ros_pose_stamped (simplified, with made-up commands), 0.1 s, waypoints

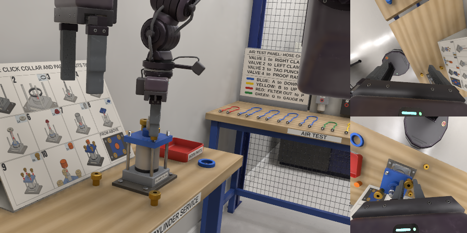R 448 -32 144, 0 0 -100, -47 88 0, 23. L 392 273 287, 0 0 -100, 86 -50 0, 110. Base. Camera 27 677 358, 45 -87 -21, -88 -48 8
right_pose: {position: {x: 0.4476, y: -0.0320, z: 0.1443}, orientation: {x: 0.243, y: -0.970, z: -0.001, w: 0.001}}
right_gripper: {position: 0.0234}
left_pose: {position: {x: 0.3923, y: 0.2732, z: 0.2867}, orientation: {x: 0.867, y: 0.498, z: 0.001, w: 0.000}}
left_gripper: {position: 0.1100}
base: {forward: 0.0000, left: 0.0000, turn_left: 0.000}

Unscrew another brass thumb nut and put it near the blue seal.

right_pose: {position: {x: 0.4474, y: -0.0324, z: 0.1446}, orientation: {x: 0.370, y: -0.929, z: 0.000, w: 0.002}}
right_gripper: {position: 0.0004}
left_pose: {position: {x: 0.3920, y: 0.2731, z: 0.2865}, orientation: {x: 0.866, y: 0.499, z: 0.001, w: -0.001}}
base: {forward: 0.0001, left: 0.0001, turn_left: 0.000}
